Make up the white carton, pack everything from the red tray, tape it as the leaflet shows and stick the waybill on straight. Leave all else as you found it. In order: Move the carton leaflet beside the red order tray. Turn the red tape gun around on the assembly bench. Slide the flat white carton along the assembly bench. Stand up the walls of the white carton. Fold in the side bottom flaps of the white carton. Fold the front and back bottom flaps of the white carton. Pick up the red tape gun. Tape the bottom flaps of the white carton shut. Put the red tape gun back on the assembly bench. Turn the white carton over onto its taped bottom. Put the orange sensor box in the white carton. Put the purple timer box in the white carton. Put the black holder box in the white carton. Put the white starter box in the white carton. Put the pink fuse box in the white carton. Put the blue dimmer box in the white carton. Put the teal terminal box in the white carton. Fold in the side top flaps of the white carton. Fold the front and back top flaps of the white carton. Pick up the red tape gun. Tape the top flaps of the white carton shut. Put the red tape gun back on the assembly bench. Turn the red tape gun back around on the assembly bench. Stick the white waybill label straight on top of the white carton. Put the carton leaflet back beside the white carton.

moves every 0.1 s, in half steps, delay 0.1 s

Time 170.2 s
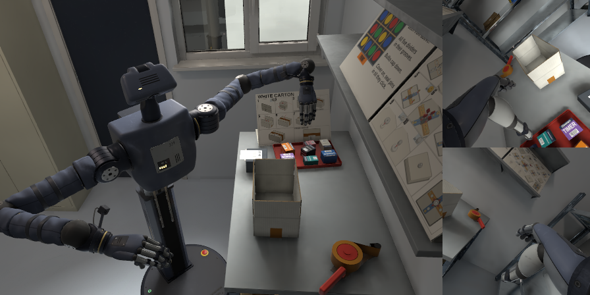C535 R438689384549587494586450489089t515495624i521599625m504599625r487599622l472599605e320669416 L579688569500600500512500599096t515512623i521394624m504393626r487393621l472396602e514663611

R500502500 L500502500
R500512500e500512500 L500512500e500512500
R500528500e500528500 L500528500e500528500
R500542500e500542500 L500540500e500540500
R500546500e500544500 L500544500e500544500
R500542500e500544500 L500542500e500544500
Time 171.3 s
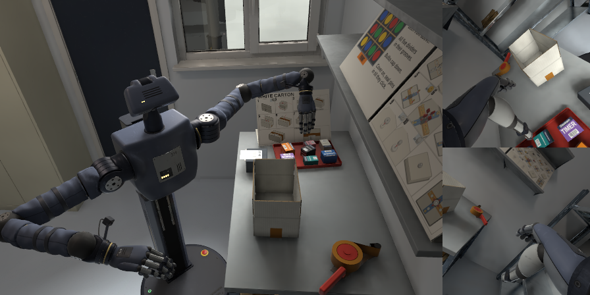C535 R439700384550587494586450489089t515495624i521599625m504599625r487599622l472599605e320681416 L579700569500600500512500599096t515512623i521394624m504393626r487393621l472396602e514675611

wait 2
Li501500500r500502501
Li502500500r500524501l501510505
Lm501501500r501555484l504539505
Li502500500m502501500r502560458l507562484
Lr502538448l506553456
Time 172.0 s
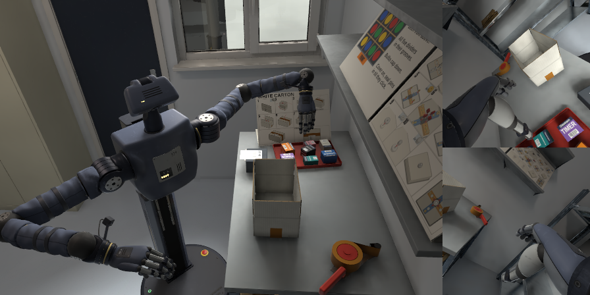C535 R439701384550587494586450489089t515495624i521599625m504599625r487599622l472599605e320681416 L579700569500600500512500599096t515512623i523394624m505394626r488447606l476436607e514675611

Lm501500500r501514464l503525456
Lr501502487l500504474
Lr501500497l500499493
L502508500496496499500t500495501i500509501m500505499r500499496l500499496
L510542501484476496500t500488501i500515501m500512499
